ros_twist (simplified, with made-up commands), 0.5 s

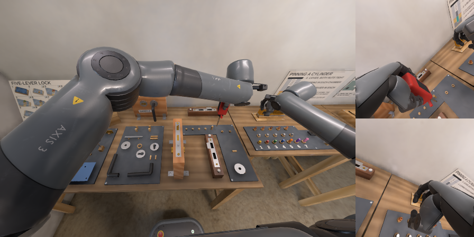R 588 -525 163, 0 0 -100, 92 -39 0, 8, tips 18 29 108, 25 63 109, 6 44 75, -13 40 66. L 572 -267 252, 0 0 -100, -97 23 0, 35, tips 17 -21 123, 26 -73 124, 6 -72 125, -14 -43 56. Base. Camera 131 -7 612, 70 -5 -71, -7 -100 0

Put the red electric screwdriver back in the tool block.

right_twist: {linear: {x: 0.000, y: 0.000, z: 0.001}, angular: {x: 0.00, y: 0.00, z: 0.00}}
right_gripper: {position: 0.008}
right_thumb: {thumb_x: 0.000, thumb_y: 0.000, thumb_z: 0.000}
right_index: {index_x: 0.000, index_y: 0.000, index_z: 0.000}
right_middle: {middle_x: 0.000, middle_y: 0.000, middle_z: 0.000}
right_ring: {ring_x: 0.000, ring_y: 0.000, ring_z: 0.000}
left_twist: {linear: {x: 0.042, y: 0.173, z: 0.004}, angular: {x: 0.00, y: 0.01, z: 0.15}}
left_gripper: {position: 0.020}
left_thumb: {thumb_x: 0.000, thumb_y: 0.000, thumb_z: 0.000}
left_index: {index_x: 0.000, index_y: 0.000, index_z: 0.000}
left_middle: {middle_x: 0.000, middle_y: 0.000, middle_z: 0.000}
left_ring: {ring_x: 0.000, ring_y: 0.000, ring_z: 0.000}
cmd_vel: {linear: {x: 0.000, y: 0.000}, angular: {z: 0.000}}
